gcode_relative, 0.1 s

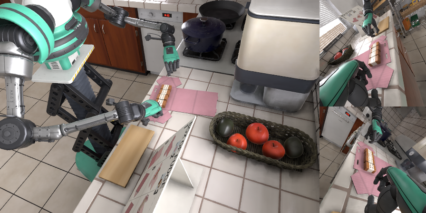R 406 -187 25, 10 16 -98, 45 87 18, 18, tips 17 24 106, 17 70 108, 6 44 75, -10 40 66, -21 39 60. L 439 112 24, 3 -17 -99, -22 96 -17, 18, tips 17 -24 106, 17 -70 108, 6 -43 74, -10 -40 66, -21 -39 60. Base. Camera 585 -765 723, -16 67 -72, 99 15 -8

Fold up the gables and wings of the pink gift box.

T1 G91 G1 X0.1 Y0.3 Z-0.6 A0.0 B0.0 C0.0 S18.0
T2 G91 G1 X0.3 Y-0.2 Z-0.6 A0.0 B0.0 C0.0 S18.1
